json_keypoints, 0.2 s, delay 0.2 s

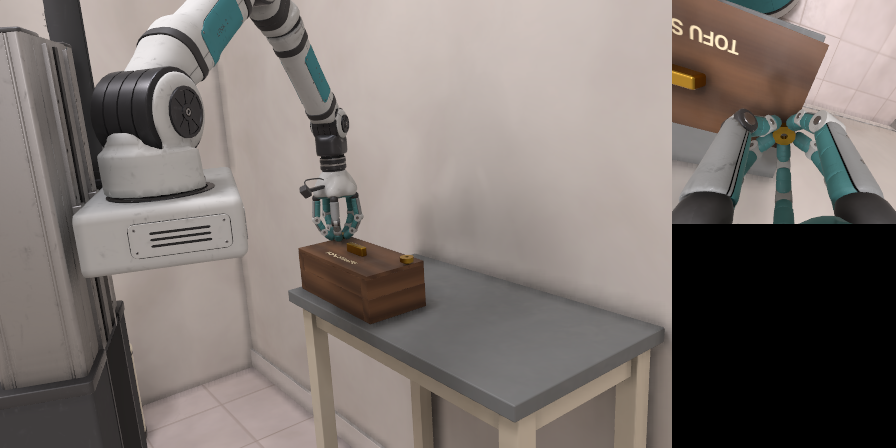R 401 478 114, 0 -1 -100, 29 96 -1, 22, tips 0 -19 146, 18 -6 146, 11 16 145, -11 15 145, -18 -6 145. Base. Camera 136 -840 463, 19 95 -24, 97 -21 -8
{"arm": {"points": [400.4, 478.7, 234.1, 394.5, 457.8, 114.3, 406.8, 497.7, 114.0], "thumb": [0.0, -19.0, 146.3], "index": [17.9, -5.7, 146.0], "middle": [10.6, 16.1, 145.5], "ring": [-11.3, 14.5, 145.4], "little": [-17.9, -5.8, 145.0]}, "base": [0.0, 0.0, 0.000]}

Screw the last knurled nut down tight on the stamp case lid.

{"arm": {"points": [400.6, 479.5, 234.9, 388.0, 472.8, 115.0, 412.4, 483.9, 114.9], "thumb": [0.0, -8.6, 141.2], "index": [4.5, -1.4, 138.9], "middle": [5.5, 5.0, 139.4], "ring": [-4.9, 5.8, 140.2], "little": [-7.7, -2.8, 139.6]}, "base": [-0.1, -0.1, 0.000]}
